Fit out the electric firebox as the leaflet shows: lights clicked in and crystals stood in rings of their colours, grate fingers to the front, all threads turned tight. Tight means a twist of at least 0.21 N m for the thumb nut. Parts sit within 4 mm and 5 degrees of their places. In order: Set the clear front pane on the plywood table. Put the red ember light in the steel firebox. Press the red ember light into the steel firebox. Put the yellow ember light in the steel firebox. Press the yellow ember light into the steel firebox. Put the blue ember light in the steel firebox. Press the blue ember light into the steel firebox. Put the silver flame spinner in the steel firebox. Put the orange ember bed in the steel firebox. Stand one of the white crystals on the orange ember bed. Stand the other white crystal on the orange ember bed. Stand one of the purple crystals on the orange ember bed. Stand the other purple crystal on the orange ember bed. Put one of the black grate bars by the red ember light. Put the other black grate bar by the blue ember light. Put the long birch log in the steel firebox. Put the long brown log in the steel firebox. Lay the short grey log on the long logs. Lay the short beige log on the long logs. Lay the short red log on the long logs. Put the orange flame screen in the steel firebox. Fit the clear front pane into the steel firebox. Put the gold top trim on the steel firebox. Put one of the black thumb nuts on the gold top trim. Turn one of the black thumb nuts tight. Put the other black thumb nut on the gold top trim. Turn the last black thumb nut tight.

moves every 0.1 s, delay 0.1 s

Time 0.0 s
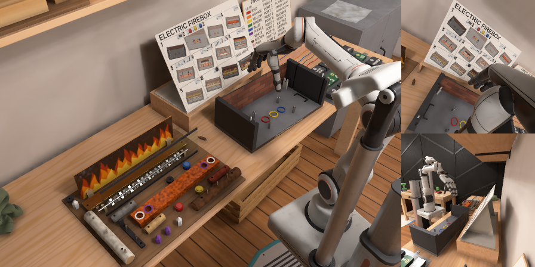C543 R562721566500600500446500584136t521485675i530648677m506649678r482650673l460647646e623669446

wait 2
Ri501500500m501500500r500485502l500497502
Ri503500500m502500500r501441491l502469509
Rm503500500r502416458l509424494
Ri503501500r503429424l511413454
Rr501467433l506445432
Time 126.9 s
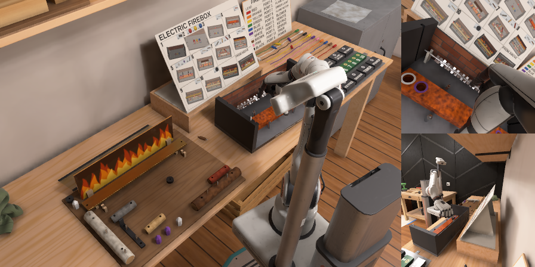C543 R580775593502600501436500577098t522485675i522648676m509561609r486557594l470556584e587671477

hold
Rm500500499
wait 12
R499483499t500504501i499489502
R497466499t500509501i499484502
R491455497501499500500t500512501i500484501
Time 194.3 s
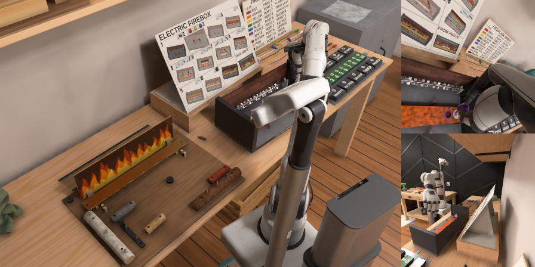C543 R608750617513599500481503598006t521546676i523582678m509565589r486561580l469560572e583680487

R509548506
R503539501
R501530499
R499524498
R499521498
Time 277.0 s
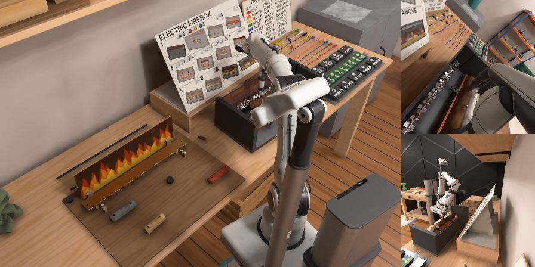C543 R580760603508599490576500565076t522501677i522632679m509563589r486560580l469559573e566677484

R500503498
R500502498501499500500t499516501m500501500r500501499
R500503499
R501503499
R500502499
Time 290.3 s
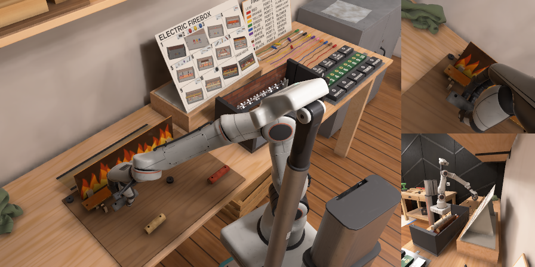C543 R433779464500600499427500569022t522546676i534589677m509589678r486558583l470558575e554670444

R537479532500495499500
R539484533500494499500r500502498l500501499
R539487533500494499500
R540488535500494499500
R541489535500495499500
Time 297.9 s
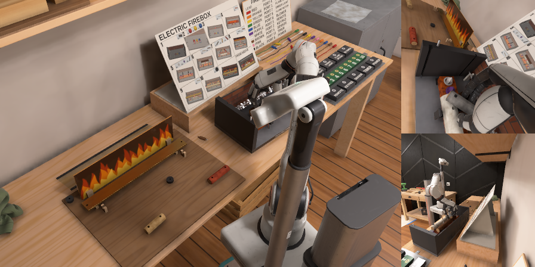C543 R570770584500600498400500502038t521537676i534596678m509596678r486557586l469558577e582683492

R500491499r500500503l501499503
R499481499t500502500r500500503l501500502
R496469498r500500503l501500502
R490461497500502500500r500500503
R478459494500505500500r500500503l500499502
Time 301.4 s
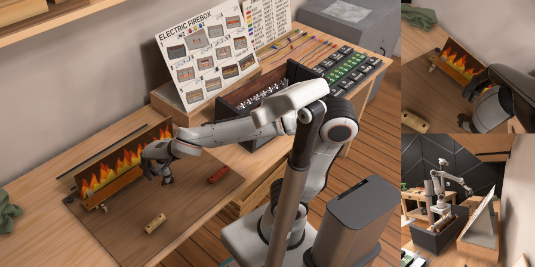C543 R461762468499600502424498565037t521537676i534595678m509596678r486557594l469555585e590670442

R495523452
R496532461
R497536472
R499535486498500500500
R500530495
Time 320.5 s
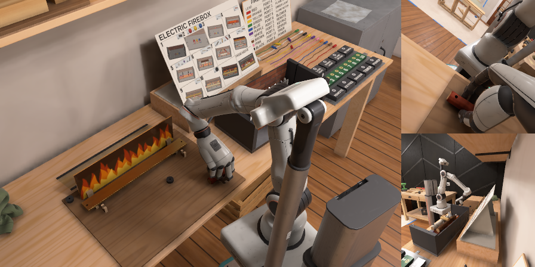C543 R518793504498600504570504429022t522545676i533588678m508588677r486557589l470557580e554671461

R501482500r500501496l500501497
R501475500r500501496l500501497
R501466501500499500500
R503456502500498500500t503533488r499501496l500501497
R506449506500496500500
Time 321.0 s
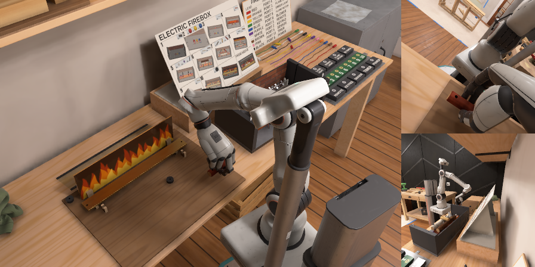C543 R518780504497600504571505430022t522545676i533589678m508588677r486558583l470558575e558670457

R509448511500494499500
R513453517500490498500r500502498l500500499
R519460524500486498500
R522470528500484498500
R524479531500483498500r499502499
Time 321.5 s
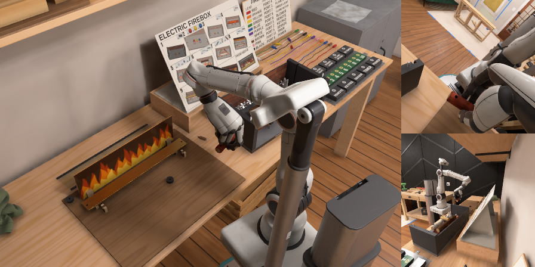C543 R525754513496600503583505445022t522545676i533588678m508588677r486560580l469559573e565668451

R525486531500482498500
R525490531501481498500
R525493531501481498500
R524493530501482499500
R525492531501482499500
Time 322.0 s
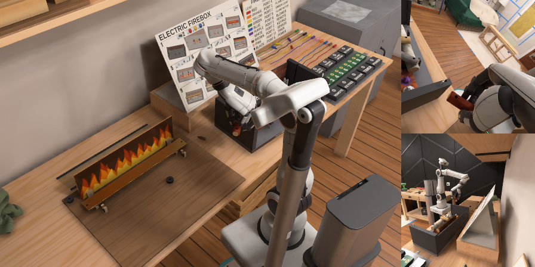C543 R538748530496600500597504476022t522545676i533588678m508588677r485561579l469559573e567668450

R525492531502482499500
R524493530502482499500
R524492530502482499500
R525492531502482499500
R525492531502482499500t502533488m500484493
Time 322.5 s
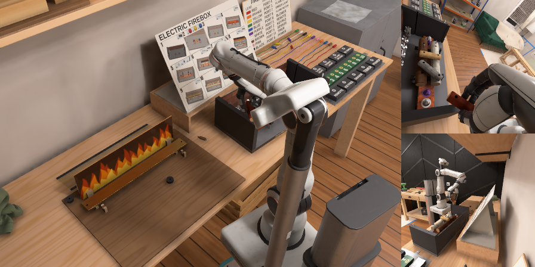C543 R550744547496600499599504511022t522545676i533588678m508588677r485561579l469559573e569668449

R525492530502482499500
R524492529502482499500
R524492530502482499500
R524491530502482499500
R525492531502481500500
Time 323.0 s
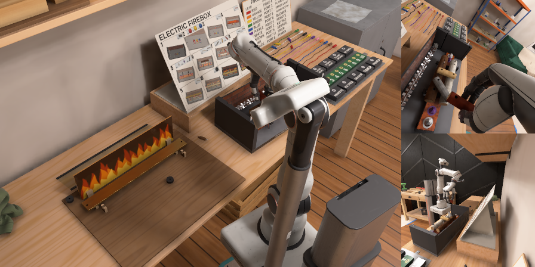C543 R565740565497600497588504547022t521545676i533588678m509588677r485561579l469559573e570668449

R525492530502482500500
R525492530502482499500
R524492530503482499500
R524492530503482500500
R525491530502482500500
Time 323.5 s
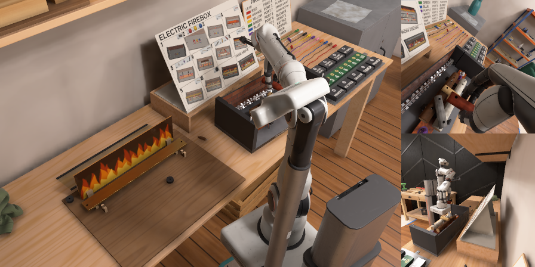C543 R576737580498600497569504572022t521545676i533588678m509588677r485561579l469559573e570668452

R525492530502482500500
R525492531503482500500
R525495530503482500500
R525499530502482500500
R525509530502482500500
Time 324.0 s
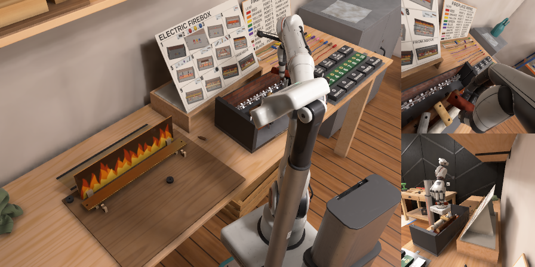C543 R589733597499600496540504592022t521545676i533588678m509588677r485561579l469559573e572670463

R523522528502483500500
R520534524502486500500
R515542517502491501500
R508541509502495501500
R504534503502498500500
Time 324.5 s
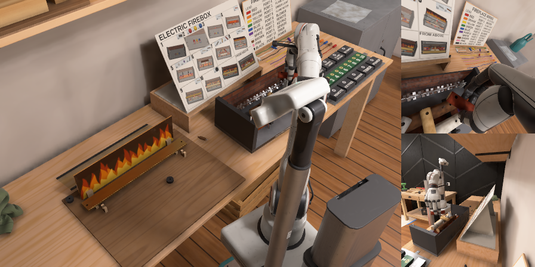C543 R599749610499600496516504599022t521545676i533588678m509588677r485561579l469559573e578675477

R501527500502499500500
R500523499
R500516499
R500507499
hold
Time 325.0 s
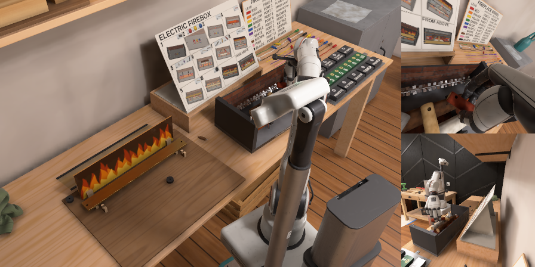C543 R600762610499600497514503599022t521545676i533588678m509588677r485561579l469559573e579676480

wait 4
R499498499
hold
hold
hold
R499500498
R499502498499500500500
R500503499
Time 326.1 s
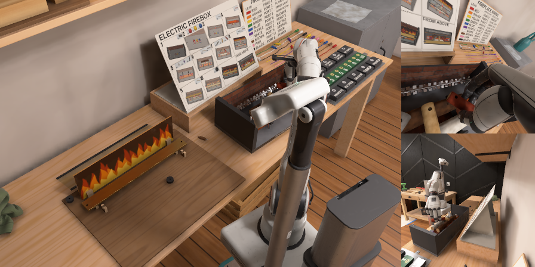C543 R599762610499600497514503599022t521545676i533588678m509588677r485561579l469559573e579676480

R500504499499500500500
R500504498
R499504499
R500503499
R500503499
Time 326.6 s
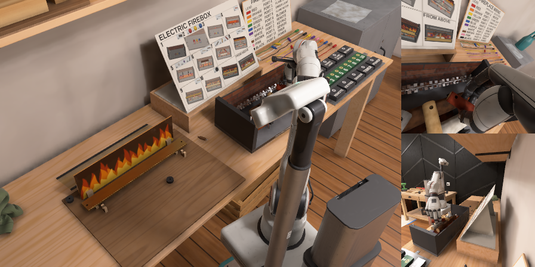C543 R599765610499600496514504599022t521545676i533588678m509588677r485561579l469559573e579676481

R500503499
R499504499
R499504499
R500504499
R500504498
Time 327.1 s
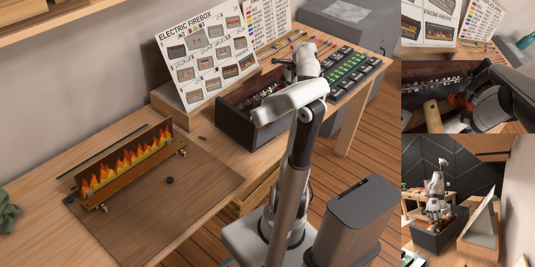C543 R599767610499600496514504599022t521545676i533588678m509588677r485561579l469559573e579676481

R500505498
R500504499
R500502499
R500500499
R500500499
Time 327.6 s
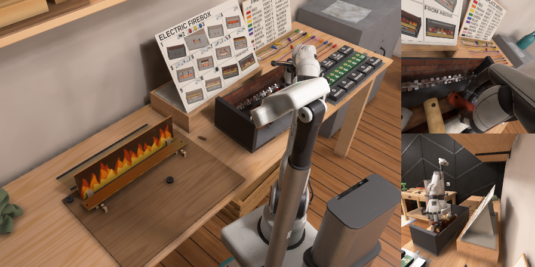C543 R599770610499600496514504599022t521545676i533588678m509588677r485561579l469559573e579677482

R500501499
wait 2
Rt501517495i499491497m500491497
Rt500499500i500499500m500499500
Ri500501500m500501500
Rt500499500i500502500m500502500
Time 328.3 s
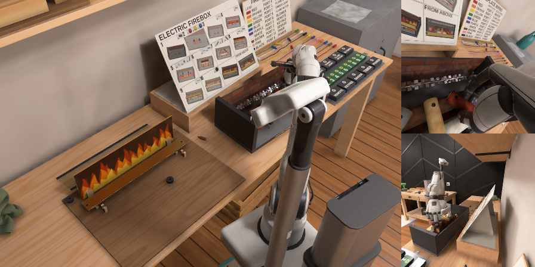C543 R600770610499600496514504599023t521544676i533588678m509589678r485561579l469559573e579677482

Rt500499500i500502500m500502500
Rt500498500i500503500m500503500
Rt500495500i500507500m500505500r500497504l501498503
Ri500507500m500504500r501496505l501497505
Ri500507500r500498509l501497508
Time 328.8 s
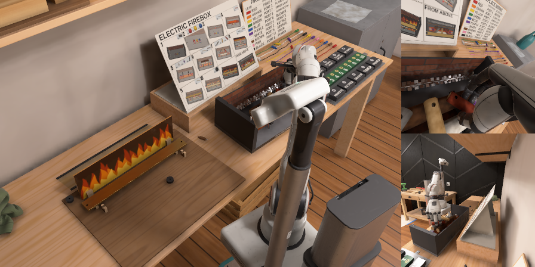C543 R600770610499600496514504599031t521540676i533592678m509593678r485560580l469559573e579677482

Rr500499506
R499495499i501503500l500500504
R499488500i501501500r500500503l501500502
R500479500i501498500r500500503l501500503
R500474499i500497500r500500503
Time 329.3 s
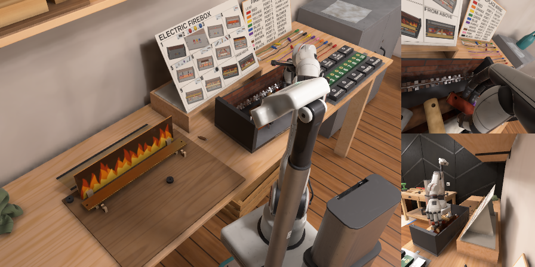C543 R599768610499600496514504599038t521537676i534599678m509595678r486557589l469556582e579677482

R500478499r500500503
R500489499l500500501
hold
R500499499
hold
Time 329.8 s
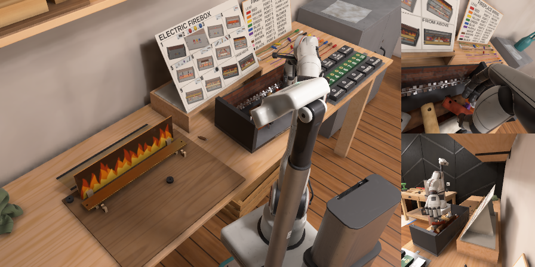C543 R599760610499600496514504599037t521537676i534596678m509595678r486557593l469556585e579676480

R497491498t500504500i500496500m500495500
R491477495500499500500
R480470489501497500500t500504500i500496500m500495500
R466473480501495499500t500504500i500496500m500496500
R456482475500493499500i500496500
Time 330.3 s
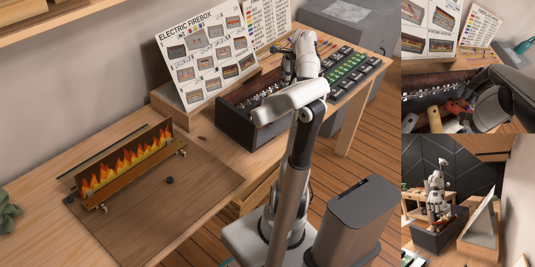C543 R593751607499600497511503599028t521541676i534592678m509590678r486557593l469556585e577674476

R452488473500493500500t500503500i500496500
R451494473500493501500t500503499i499499499m500498499
R451496473500492501500t501512497i499495499m500493498r500500497l501500497
R450498472499492501500t500501500i500499500m500499500r500499500l501500500
R450499472499492501500t501507498i500496499m500497499r500500498l501500498
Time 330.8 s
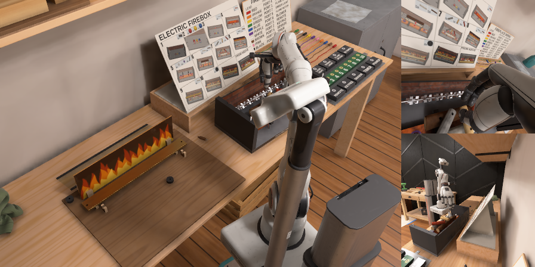C543 R567747593500600499498501600013t522550675i533586677m509584677r486557592l470556583e572669460

R450499473500492501500t499494502i501502501m500504501r500500502l500500502
R450499473500492501500i500502501m500503501l500500501
R451499473500493501500
R451499473500493501500
R451499472500492501500
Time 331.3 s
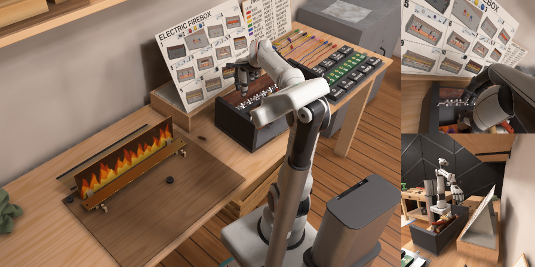C543 R540746578501600500484500599020t521546676i533587678m509587678r486557594l470555585e571668447

R451499472500492501500
R452498473500492501500
R451498473499492501500
R452499474499493502500
R452499474500493502500
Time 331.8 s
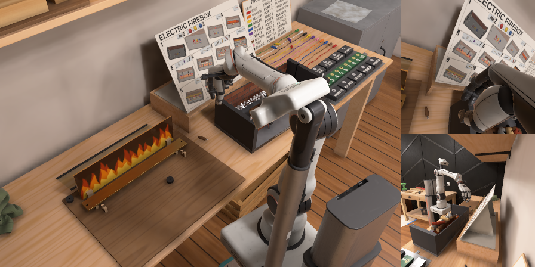C543 R514745563501600501470499595020t521546677i533587678m509587678r486557594l470555585e573668441

R451498473500492501500
R452498473500492501500
R452499474500492502500
R452499474500492502500
R452498474500492501500
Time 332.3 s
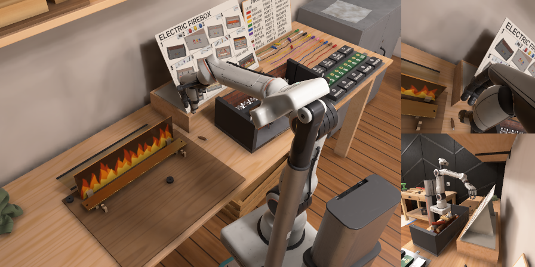C543 R487745549500600503456497590020t521546677i533587678m509587678r486557594l470555585e574668442

R451498473500492501500
R451499473499493502500
R451499473499493502500
R452498474500492502500
R452498474500492502500
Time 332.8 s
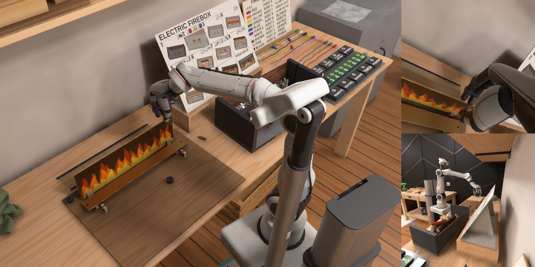C543 R460744534499600503444497583020t521546677i533587678m509587678r486557594l470555585e568668447

R453501474500493502500
R452503474500493502500
R455509475500493501500
R459515478500493501500
R470521484500495502500
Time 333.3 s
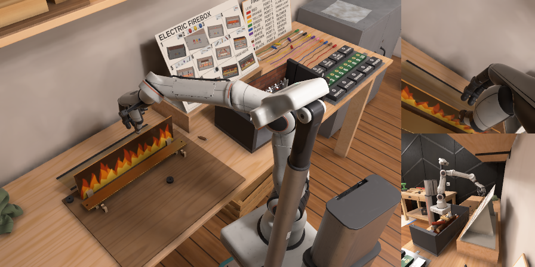C543 R434746519499600504434496575020t521546677i533587678m509587678r486557594l470555585e555670452

R483524491500497502500
R496520497
R500509499
hold
R502499500
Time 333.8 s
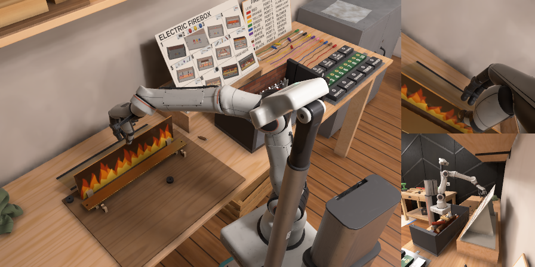C543 R427755516497600504431495572020t521546677i533587678m509587678r486557594l470555585e549671453

hold
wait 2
R502499501
hold
R502499501
hold
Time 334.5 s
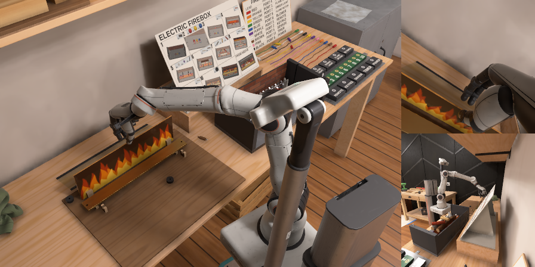C543 R427755516497600504431495572020t521546677i533587678m509587678r486557594l470555585e549671453

hold
R502509500
R503518500499499501500
R503519501
R502514501
R501510500
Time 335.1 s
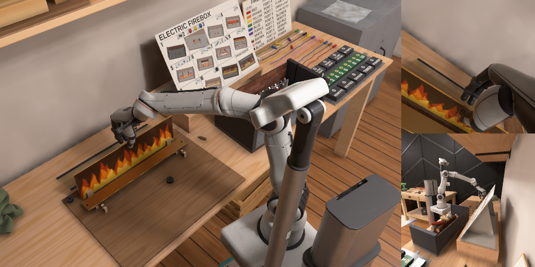C543 R428762516496600503430495571020t521545677i533587678m509587678r486557594l470555585e548672454

R501510500
hold
hold
R502498500
hold
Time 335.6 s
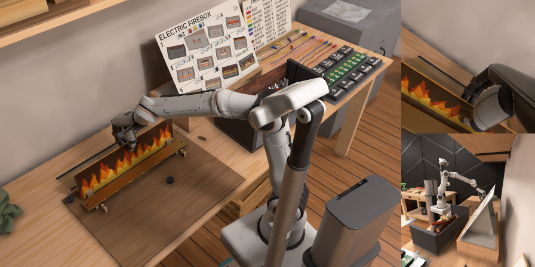C543 R428766516496600503430495572020t521546677i533587678m509587678r486557594l470555585e547672455

R501499500t500503500i500497500m500497500
Rt500505500i500495500m500495500
Rt500505500i500495500m500495500
Rt500505500i500495500m500495500
Rt500504500i500495500m500495500
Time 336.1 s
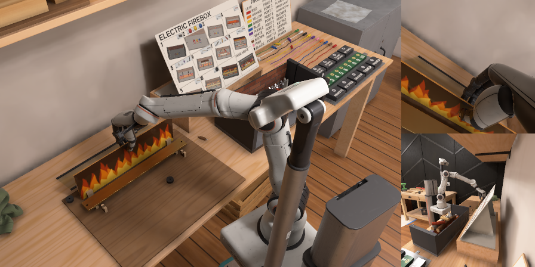C543 R428766516496600503430495572011t521550677i533582678m509582678r486557594l470555585e547672455

Rt500504500i500494500m500495500
Rt500504500i500494500m500495500
Rt500504500i500495500m500495500
Rt501506498i499497498m500497498
Rt502520492i498491496m499492495r500500497l500501497
